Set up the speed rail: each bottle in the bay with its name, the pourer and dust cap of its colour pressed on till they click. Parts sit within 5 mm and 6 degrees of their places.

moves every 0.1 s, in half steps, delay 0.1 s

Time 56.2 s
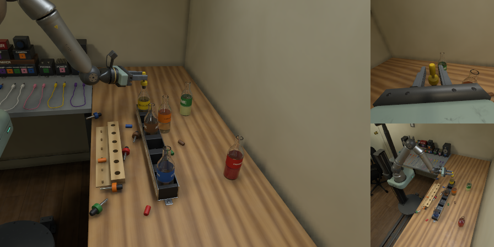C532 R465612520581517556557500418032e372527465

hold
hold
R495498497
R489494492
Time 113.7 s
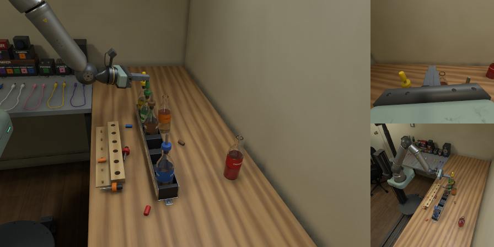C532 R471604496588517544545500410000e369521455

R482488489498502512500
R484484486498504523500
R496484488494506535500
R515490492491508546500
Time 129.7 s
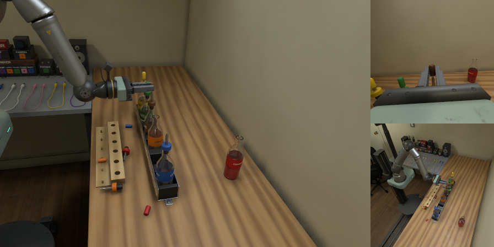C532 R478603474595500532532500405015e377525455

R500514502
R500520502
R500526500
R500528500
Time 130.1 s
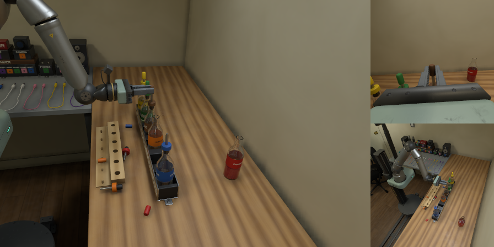C532 R478607474595500532532499405015e379527457

R500522498
R500516498500500500510
hold
hold
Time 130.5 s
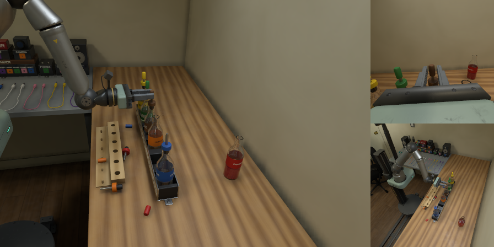C532 R478611474595500532532499405025e382530459

hold
hold
R500494502
R502486502
R504476501
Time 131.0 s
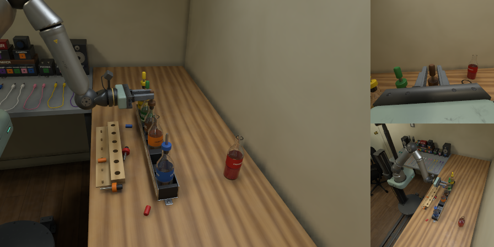C532 R478611474595500532532499405025e382530459

R506470501
R504474501
R502482502
R502490502
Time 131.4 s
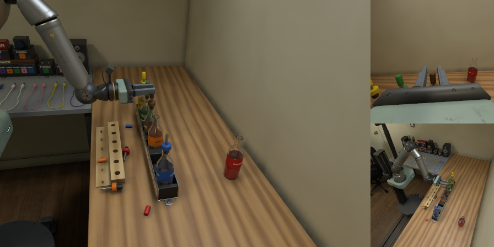C532 R479605475595500532532499405025e379527457

hold
hold
R500500500500500500475
hold
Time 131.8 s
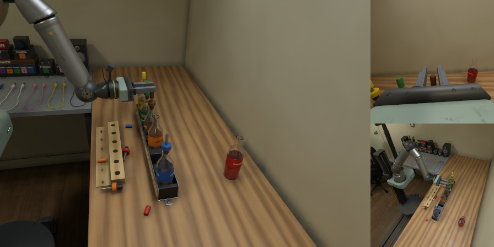C532 R479604475595500532532499405025e378526456

hold
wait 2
R500506500
R500512500
R500518500
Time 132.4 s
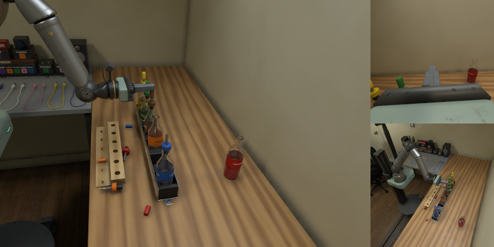C532 R479604475595500532532499405000e378526456

R500524500
R500530500
R500534500
hold
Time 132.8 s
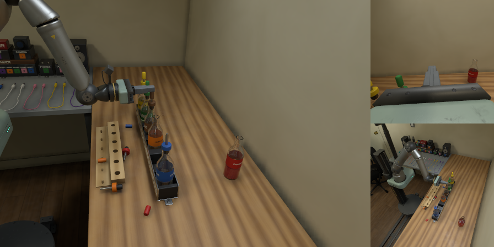C532 R479605475595497532532499405000e380528458

hold
R500524500
R500512500
R500500500
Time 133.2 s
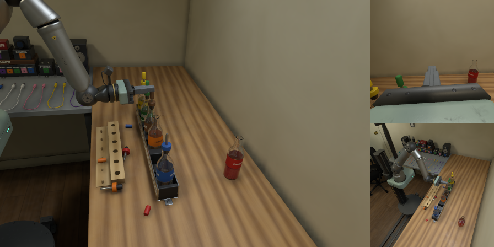C532 R479605475595496532532499405000e381529458

R500492500
R500488500
hold
hold
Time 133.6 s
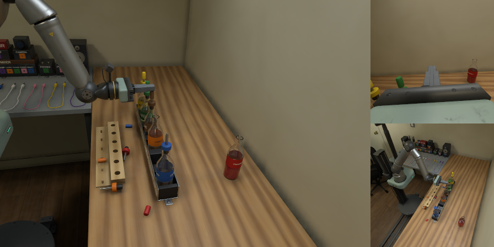C532 R479604475595500532532499405000e378526456

hold
R491498497500500502500
R481496495499500504500
R467498497496500513500
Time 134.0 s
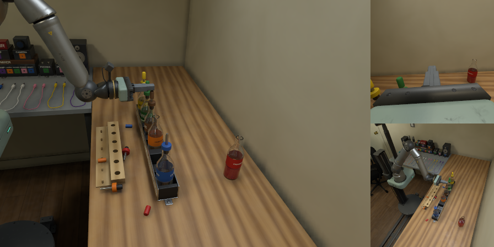C532 R479604474595500532532499405000e377525455

R456504503494498523500
R447516513490498536500
R447530521483496547500
R452542532481494556500
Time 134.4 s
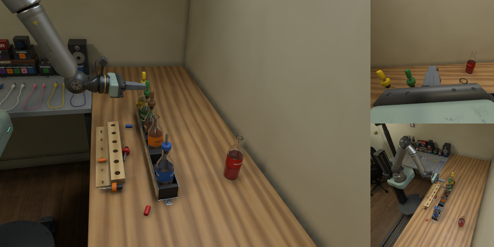C532 R470605475593518532533500405000e367518450

R458552539479494560500
R462558541477494560500
R464562540477496560531
R470566537477502560500
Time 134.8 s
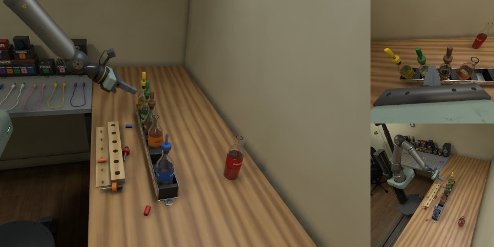C532 R460616483574560530537500407000e359513446

R472568537477508560500
R471570535479516560500e555538542
R473572533483522559500
R480572526487524555500
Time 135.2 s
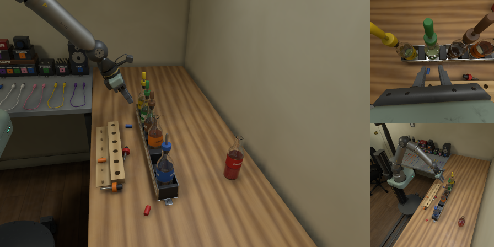C532 R453630491541590514531500405031e367519453

R483572519490524548500
R488562512492520538500
R491550508496514527500
R494532503499508516500
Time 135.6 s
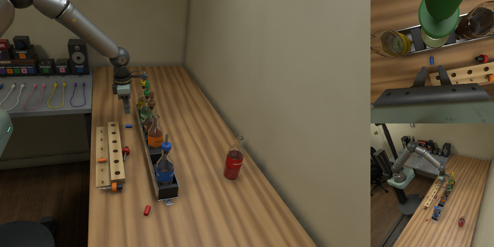C532 R450645496507600501514500401031e382532462

R498518500
R500508500
R500504500500502500500
hold
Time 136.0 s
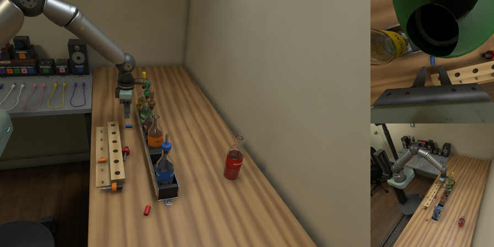C532 R449650497500600500510500401031e386536463

R500500500
hold
hold
R500512500
R500526500
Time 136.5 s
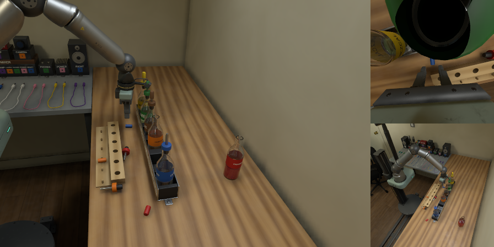C532 R449651497500600500509500400031e386536463

R500542500
R500548500
R500548500
R500540500502500498500
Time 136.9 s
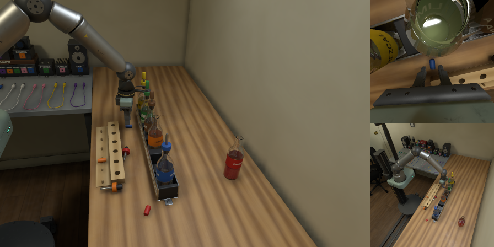C532 R449660496499600500509500400031e389540465

R500528500
R500514500500500500500
R502506500
hold
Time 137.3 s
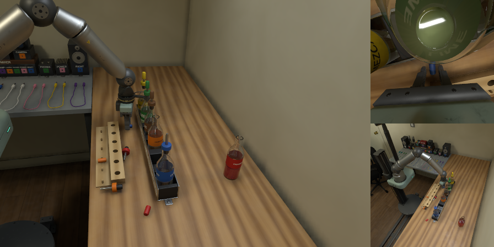C532 R449665496500600500509500400031e391543466

hold
R500500500500500500469
hold
hold
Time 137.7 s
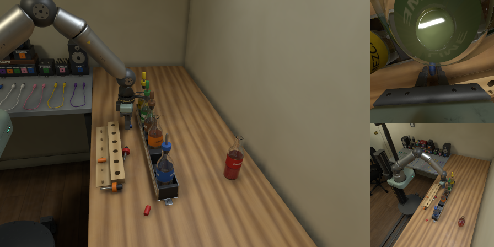C532 R449665496500600500509500400015e392544466

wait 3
R500494500
R500486500
R501472496499500496500
R506458489501498492500
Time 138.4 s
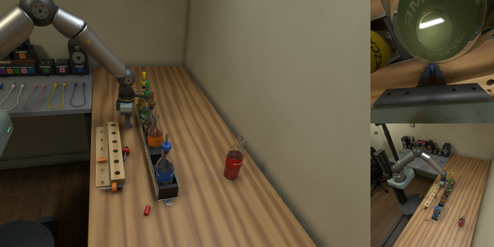C532 R449664496500600500509500400015e391543466

R512442476502496486500
R522432460503496479500
R530426445503494471500
R536428433503494467500
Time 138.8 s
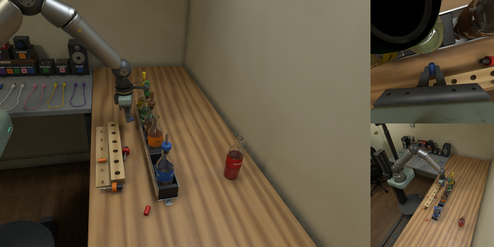C532 R452652491511599502512501401015e385533461

R541430427504494463500
R543434424504494463500
R542436420506496463500
R544438420506496463500
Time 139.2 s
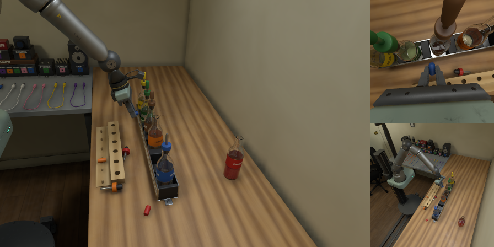C532 R461636475537593506516500401015e375522451

R544438418506500461500
R544440418506504459500
R546440418506508459500
R545442416505512457500
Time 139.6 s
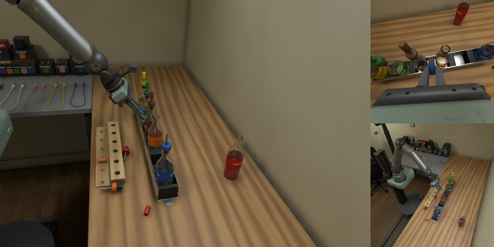C532 R471623457563577511517500401015e369516439

R545444416505514457500
R545444416503514455500
R547446412503514455500
R547450412501514455500
